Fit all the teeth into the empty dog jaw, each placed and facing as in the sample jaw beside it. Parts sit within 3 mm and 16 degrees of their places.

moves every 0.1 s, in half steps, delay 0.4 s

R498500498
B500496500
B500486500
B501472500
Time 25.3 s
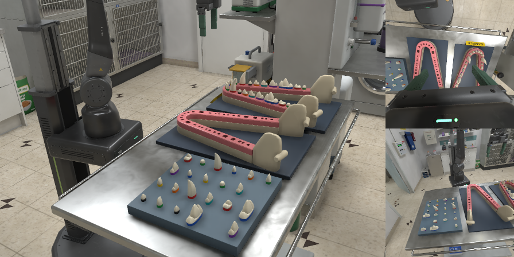C527 R510575591500600500535500594110e417514586

B501459500
R499498494 B502449500
B502443499
B502440499
B501441500
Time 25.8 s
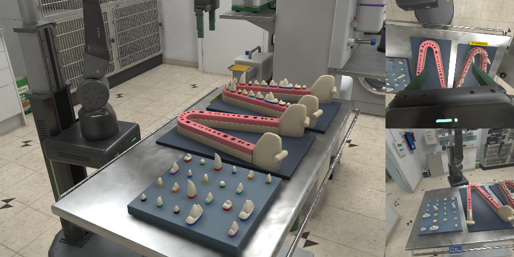C527 R506575581500600500535500594110e413514575

B501445500
B501453500
B501464500
B501476500
B500490499
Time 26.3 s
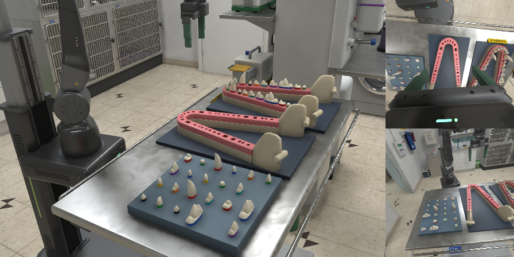C527 R496575550500600500535500594110e404514545

hold
hold
hold
R497498497
hold
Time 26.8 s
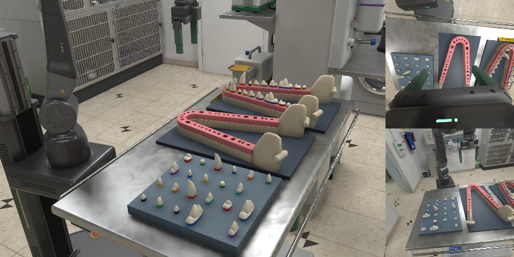C527 R492575539500600500535500594110e400514535

hold
hold
R500522492500508500460
R502550479500518500460
R506572462500534500460
